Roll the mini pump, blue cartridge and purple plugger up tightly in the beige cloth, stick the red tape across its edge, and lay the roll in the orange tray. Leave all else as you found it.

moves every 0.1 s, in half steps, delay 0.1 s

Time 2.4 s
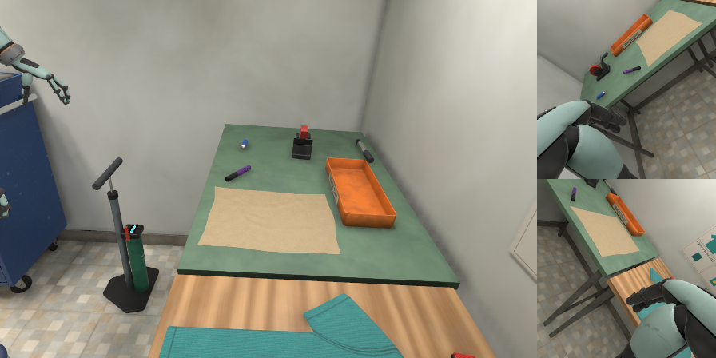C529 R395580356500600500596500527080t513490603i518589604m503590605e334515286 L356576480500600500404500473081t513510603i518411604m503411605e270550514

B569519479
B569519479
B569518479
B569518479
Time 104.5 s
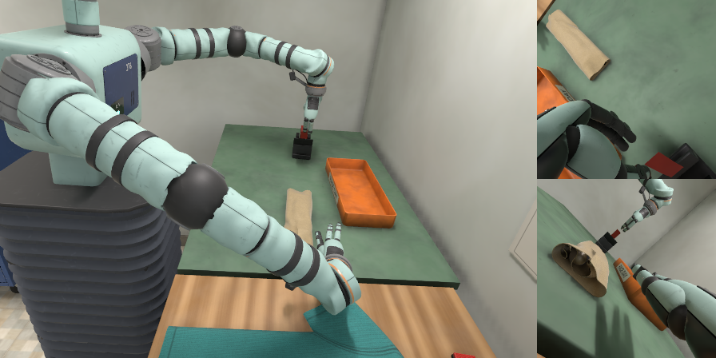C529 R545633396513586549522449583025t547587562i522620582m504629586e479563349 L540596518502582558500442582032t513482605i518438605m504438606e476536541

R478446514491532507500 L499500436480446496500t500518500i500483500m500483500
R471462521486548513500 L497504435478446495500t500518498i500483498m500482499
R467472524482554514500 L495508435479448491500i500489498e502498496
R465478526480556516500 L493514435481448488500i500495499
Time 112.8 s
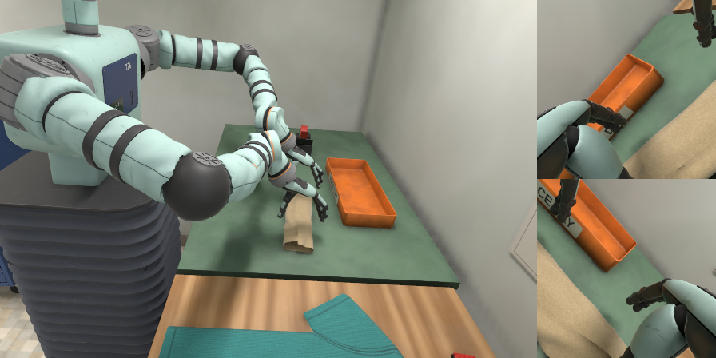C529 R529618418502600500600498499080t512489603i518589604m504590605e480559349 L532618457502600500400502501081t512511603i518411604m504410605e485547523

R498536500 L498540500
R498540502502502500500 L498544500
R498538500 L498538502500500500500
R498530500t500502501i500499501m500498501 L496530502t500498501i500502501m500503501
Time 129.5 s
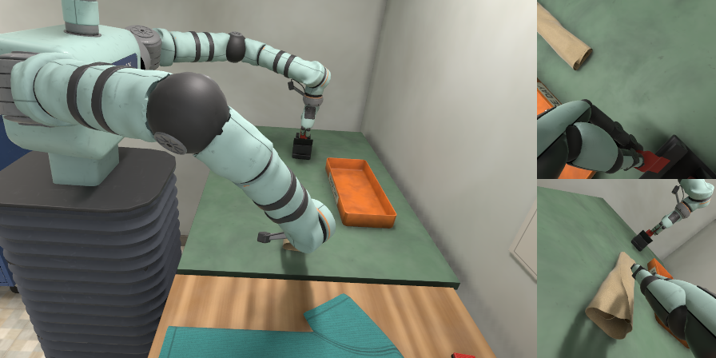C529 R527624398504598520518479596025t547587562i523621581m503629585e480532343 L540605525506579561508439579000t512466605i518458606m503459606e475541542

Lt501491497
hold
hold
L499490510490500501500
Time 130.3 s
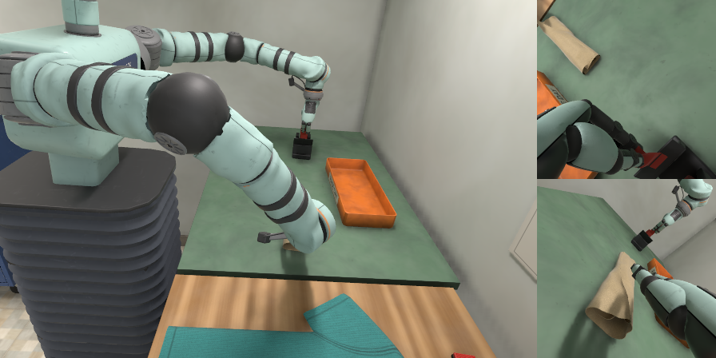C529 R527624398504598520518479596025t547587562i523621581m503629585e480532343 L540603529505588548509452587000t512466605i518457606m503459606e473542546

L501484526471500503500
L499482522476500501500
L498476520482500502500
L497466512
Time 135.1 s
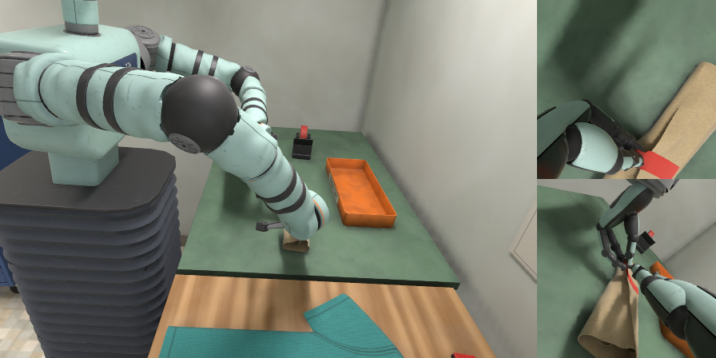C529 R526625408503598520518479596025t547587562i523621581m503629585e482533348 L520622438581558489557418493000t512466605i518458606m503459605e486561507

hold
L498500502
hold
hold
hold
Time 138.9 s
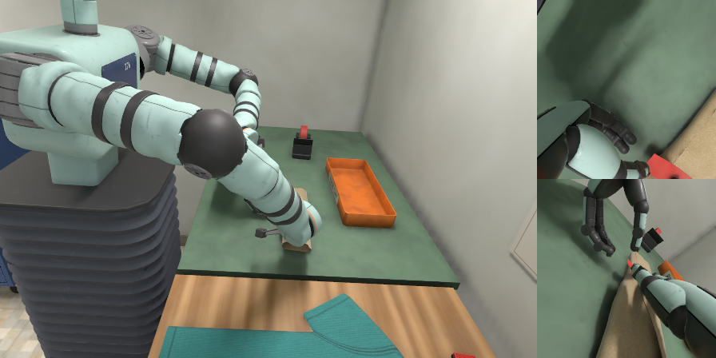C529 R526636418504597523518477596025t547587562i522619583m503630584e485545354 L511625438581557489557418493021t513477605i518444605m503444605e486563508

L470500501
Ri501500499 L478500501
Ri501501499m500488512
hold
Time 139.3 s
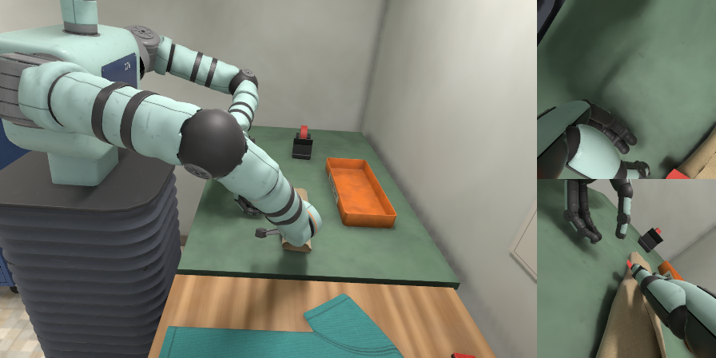C529 R526636418504597523518477596025t547587562i523619582m502630584e485545354 L505625438581557489557418493020t513477605i517444605m503444605e486563508

Ri500501500m501488512 L500496500
hold
Rm501488512
hold
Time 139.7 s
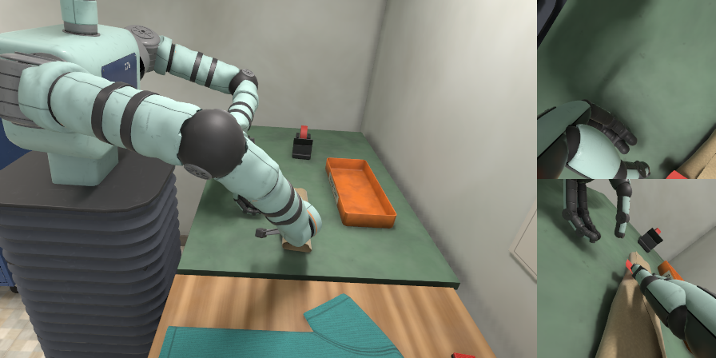C529 R526636418504597523518477596026t547587562i523621581m503630585e485545354 L505625438581557489557418493020t513477605i517444605m503444605e486563508

Rm501487512 Lt500498500m500501500
L502488500t500494500i500504501m500505500
Rm501487512 L504472502m500505500
L516468502t499494500i500505500m500505500e503488506
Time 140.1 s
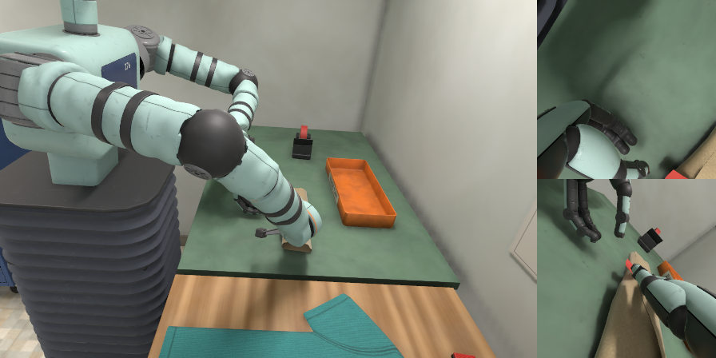C529 R526636418504597523518477596025t547587562i523621581m503629585e485545354 L505624438581557489557418493017t513475605i517445605m503446605e486562508

L532472502t500497499m500501500
L544482501t500493498i500506498m500502499
L550492500t500498499i500502499
L544504501t500495499i500503499m500502499
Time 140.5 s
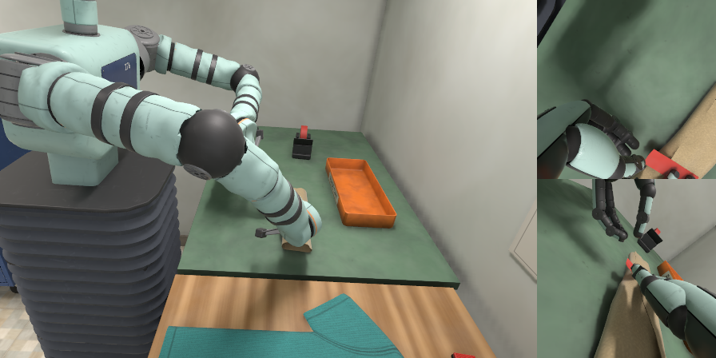C529 R526636418504597523518477596025t547587562i523621581m504629585e485546354 L512619438581558490557418493006t513469604i517451605m503450605e487559509

Rm501487512 L532514502t500497499
L518522500
L506526501
L502526500
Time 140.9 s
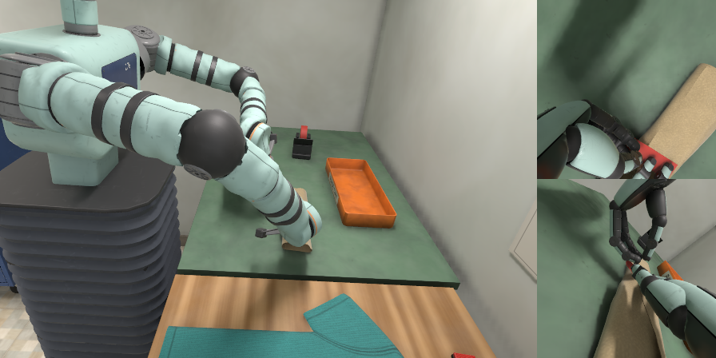C529 R526636418504597523518476596025t547587562i523621581m504629585e485546354 L520622438581558490557418493000t513465603i517453604m503452604e486562507

Rm500487512 L502526500
L506520501
L508514501
L506508501
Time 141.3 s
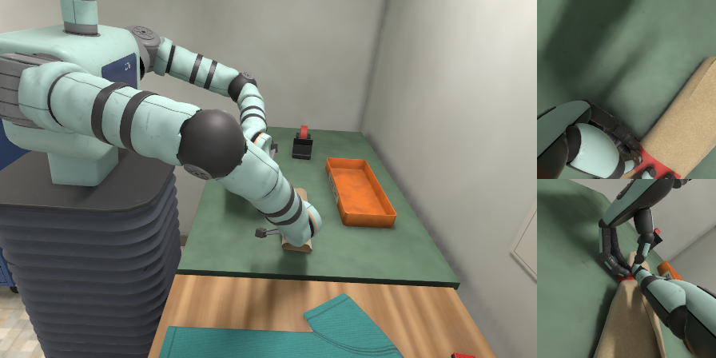C529 R526636418504597523518477596025t547587562i523621581m504629585e485545354 L521629438581558490557418493000t513464603i517453604m503452604e485566506

hold
R496496500
R498478500
R498462496 L492492501
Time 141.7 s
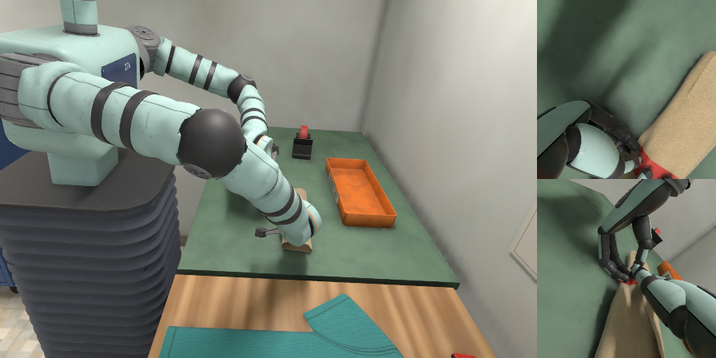C529 R526635418504597523518477596025t547587562i523621581m504628587e485545354 L522629438581557489557418493000t513465603i517454604m503453604e485566506

R499452494m500493506 L476478501
R499450476498510500500m500499501 L464466502500498502500
R500454450498528500500m500506495 L459460505500492504500
R502460432500540502500m500509493 L469464508497476510500t500504501i500496501m500496501
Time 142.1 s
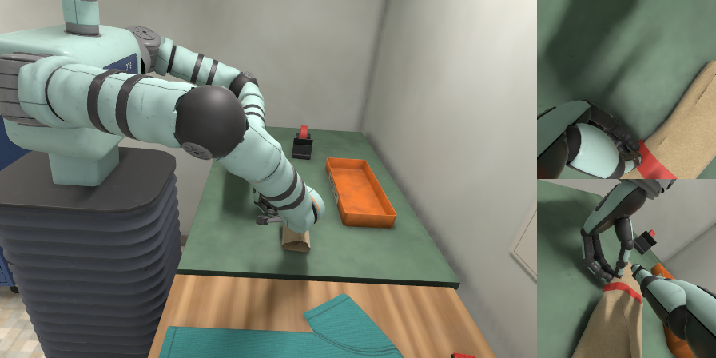C529 R526627416505598521521479595019t547587562i523621581m504617597e483536350 L518626438581558490558419494000t513465603i517454604m503452604e486564508

R502466428500544502500m500508492 L486476513494456519500t500520504i500482503m500483503
R500474448500550502500m500505494 L498484518491446527500t500535502i500468502m500474502
R494482485498554504500m500504495 L504484521491442529500t500535500i500469500m500474501
R488486513495556505500m500503496 L505486523493442527500t500523498m500482499
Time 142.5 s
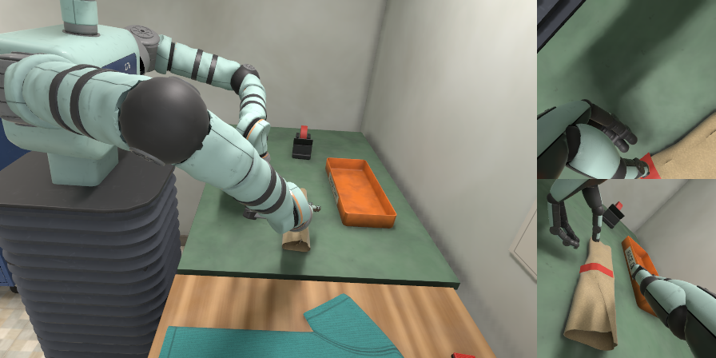C529 R527619401510598518553479582024t547587562i523621581m504626590e474532335 L513621442573568509567427515033t513482606i518436607m503436607e487559508

R485488526495558505500 L505486523491442527500i500492498m500489498
R484488532496558504500m500502497e500552500 L505486523489442527500
R484486534498558502500e517540524 L505486525487442525500
R483488538498558502500 L505486527482442520500
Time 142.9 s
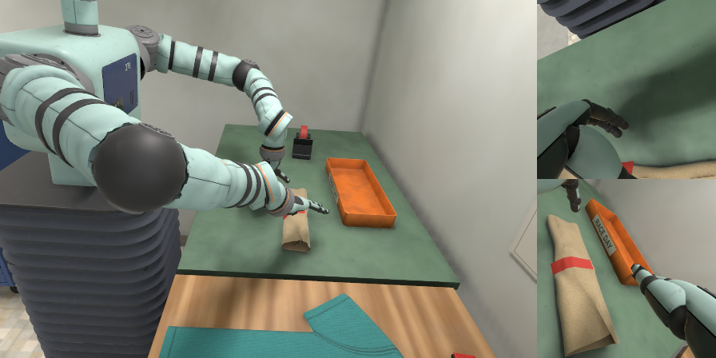C529 R525617405512599510584485552024t547587562i523621581m504626589e470543329 L514618447547583531565444551075t513505605i518417605m503418605e487556510

R483490538496558504500 L505486527476442513500
R486488535496552504500 L505486527473442511500
R486490531496544504500 L505488529473444511500
R490494521498528502500 L503488529475444509500
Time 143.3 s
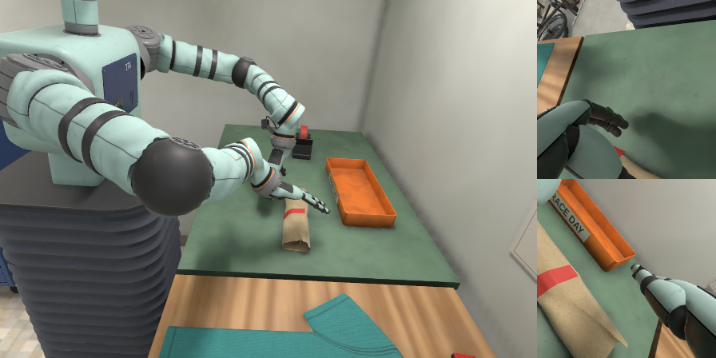C529 R522615412511599503599488512024t547587562i523621581m504626589e476550339 L515616452521593531540463584076t513505604i518416605m503417605e484556521

R495496511498512500500e513498524 L503486527475442509500
L503486527475442509500
L503488527477440505500
L501488526484438500500
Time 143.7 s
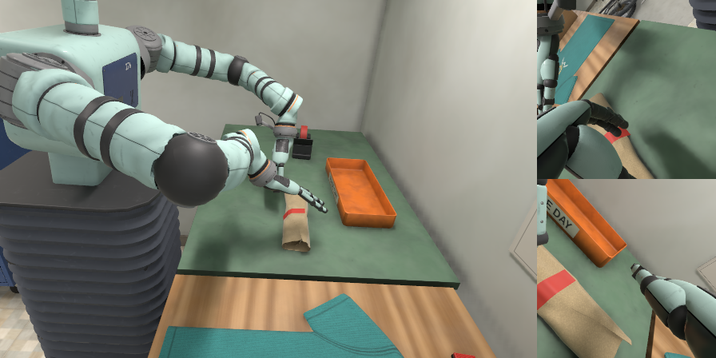C529 R520614414511599500599489499024t547587562i523621581m504626589e480550344 L515614458502598517500483598076t513505604i518416605m503417605e478558534

L499488528488438497500
L499488528491438495500
L499486526493436495500
L500490520493436495500e477512524
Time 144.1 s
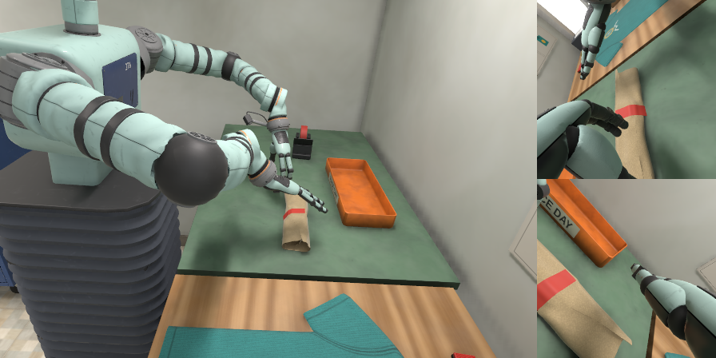C529 R520615415511599500599489499024t547587562i523621581m504627589e480550344 L516612464498600507454493588076t513505604i518416605m503417605e471556545

L502492514491436495500
L505498505493436493500
L507504491495440491500
L511508475497440492500
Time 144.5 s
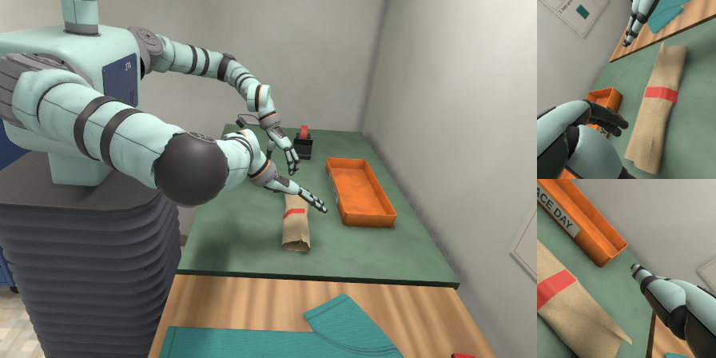C529 R520615415511599500599489499024t547587562i523621581m504627589e480551344 L517611467501600500417500556076t513505604i518416605m503417605e467560548

L512514465497440490500
L510514465497446490500
L510512469499454492500
R498496500 L505508478501468494500
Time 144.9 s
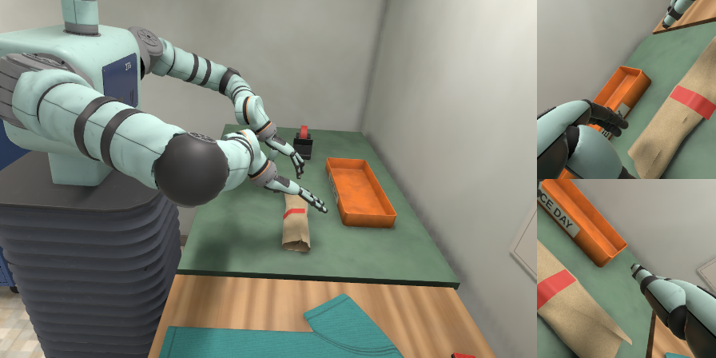C529 R520615414511599500599489499024t547587562i523621581m504627589e480551344 L520614461508600499401508515076t513505604i518416605m503417605e472570537

hold
hold
L498498500500500500500
hold
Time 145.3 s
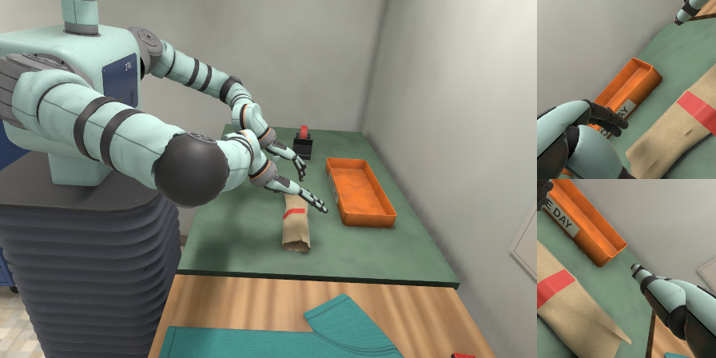C529 R521615414511599500599489499024t547587562i523621581m504627588e480550344 L521615459511599500401511501076t513505604i518416605m503417605e473574531

hold
L498498498
hold
L498498500
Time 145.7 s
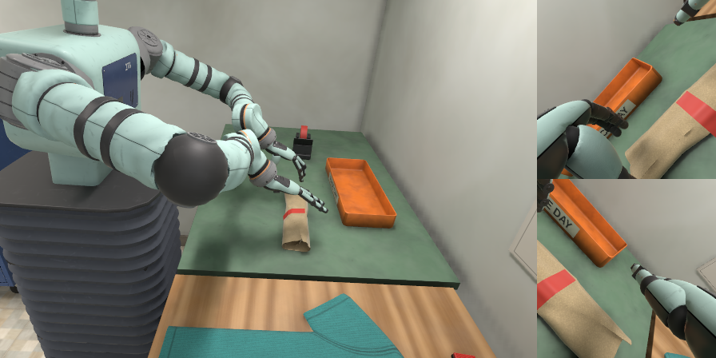C529 R521615414511599500599489499024t547587562i523621581m504627588e480550344 L521615458510599500401510501076t513505604i518416605m503417605e473574531

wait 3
Rt510492505i499495505m500501499
Rt519470519i497485514m500490508
Rt509445533i496476518m500478514
Rt479428537i496476516m500467515
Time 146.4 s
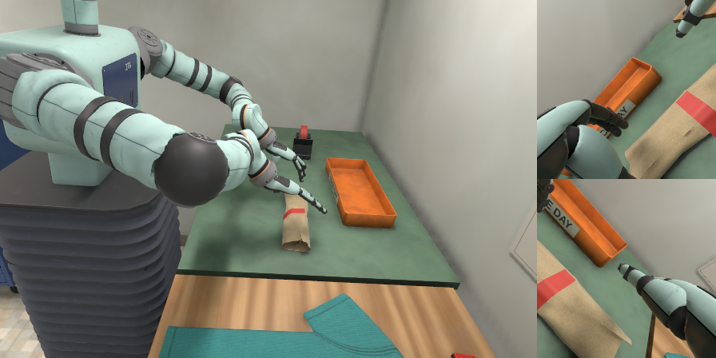C529 R521615414511599500599489499033t562570573i521611591m504621594e480550344 L521615458510599500401510501076t513505604i518416605m503417605e473574531

Rt454431524i498482510
Rt458457510i499491504m499486503
Rt475475499m499494501
Rt490489497m500497500
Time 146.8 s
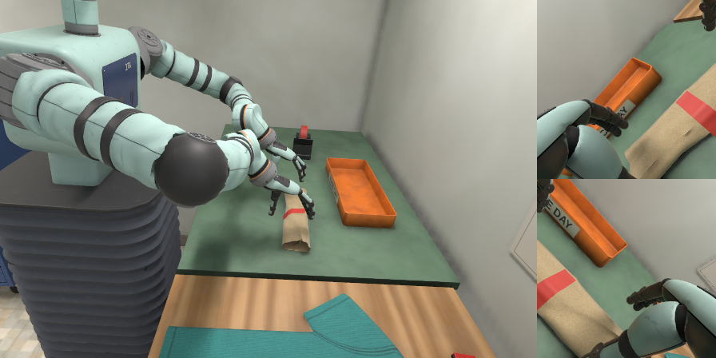C529 R520615414511599500599489499080t522497606i518589604m503592605e480550344 L521615458510599500401510501076t513505604i518416605m503417605e473574531

R498496500t493494498 L498496500
Rt495498499e502502498 L498494500e506500501
R498494500e504506496 Le510506501
Re509512495 Le512516501
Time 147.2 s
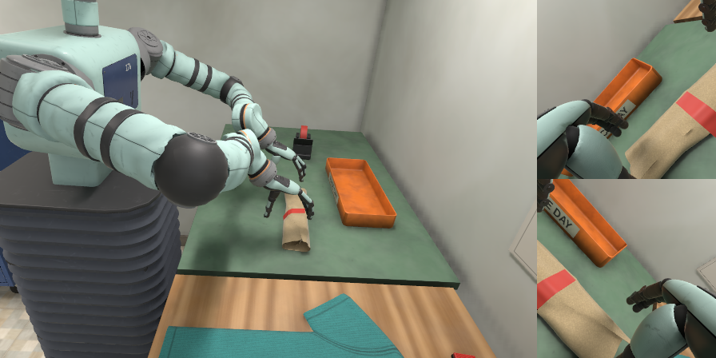C529 R520615414511599500599489499080t513490603i518589604m504590605e480551344 L521615458510599500401510501076t513505604i518416605m503417605e474574531

Re511514495 Le516522502
Re511516495 Le518524502
R498496502e511516495 L498496500e518522500
R498496502e510514497 Le514518500
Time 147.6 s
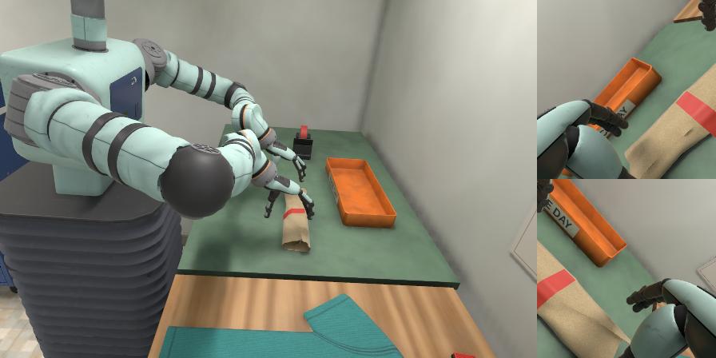C529 R521615414510599500599490499080t513490603i518589604m504590605e482554343 L521615458510599500401510501076t513505604i518416605m503417605e477578532

R498498500e506510497 L496496500e512514499
L496498500e506508499
hold
hold
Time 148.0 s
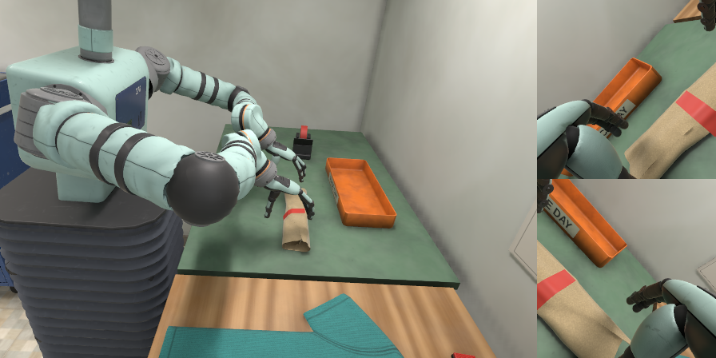C529 R521614414511599500599489499080t513490603i518589604m504590605e483556342 L521615458511599500401511501076t513505604i518416605m503417605e479581532

L498498500
hold
hold
hold
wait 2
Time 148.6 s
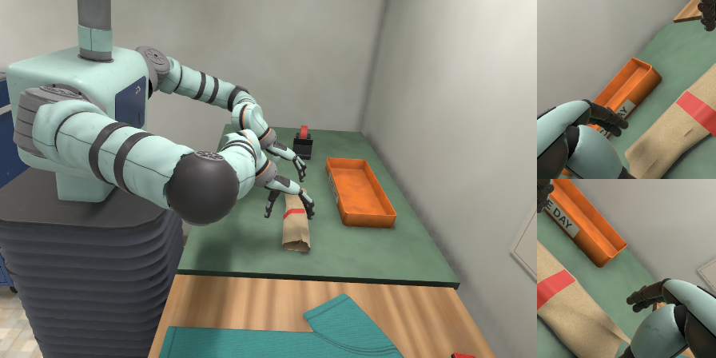C529 R521615414511599500599489499080t513490603i518589604m504590605e483556342 L521615458510599500401510501076t513505604i518416605m503417605e479581532

hold
R511510507502502504500t500504502i500495502m500497500 L514508498500502504500t500501500i500499500m500499500
R526526515501506508500t500507502i500494502m500499500 L533522494499506506500
R534536518499506508500t500511502i500492502m500498500 L543532493501508508500
R532540518499506508500t500501500i500499500m499500500 L541540495501506508500
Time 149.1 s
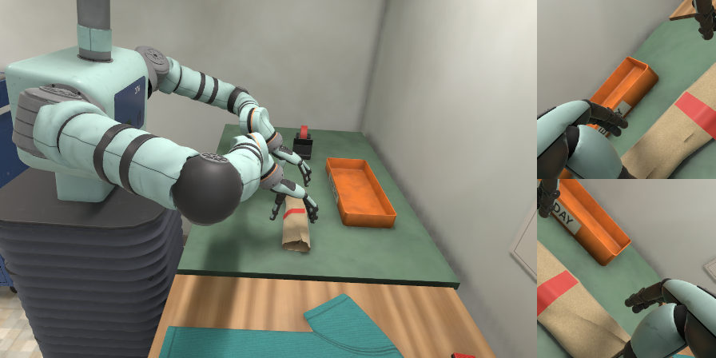C529 R526620417506600500600494496077t513495605i518583606m504588605e485559347 L527620457506600500400506504078t513506604i518415605m503416605e480582530

R519540512t500504501i500498500m500497500 L525540497500504504500
R505540505t500509502i500494501m500495500 L508540499
R498536502t500514502i499491501m500493500 L498538500
R496530500t500494499i500504499m500499500 L496532500
